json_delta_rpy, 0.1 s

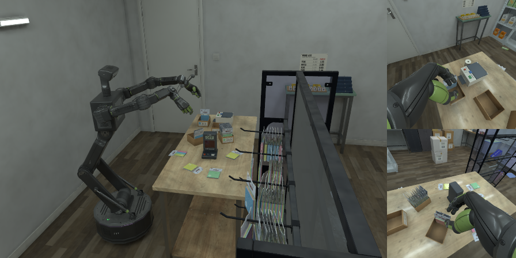R 651 13 281, 37 33 -87, 58 -81 -7, 19, tips 15 30 124, 24 64 125, 7 64 125, -10 40 66, -21 39 59. L 714 373 292, 49 -25 -83, -31 -95 10, 18, tips 15 -30 124, 24 -64 125, 6 -64 125, -10 -40 66, -21 -39 59. Base. Camera 803 -2145 1091, -5 91 -40, 100 4 -4

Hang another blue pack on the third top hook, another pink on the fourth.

{"right": {"position": {"x": 3.7, "y": 2.9, "z": -18.8}, "rotation": {"roll": -0.4, "pitch": -1.0, "yaw": -0.6}}, "left": {"position": {"x": 2.6, "y": 14.4, "z": -21.4}, "rotation": {"roll": 1.5, "pitch": 0.1, "yaw": 1.2}}}
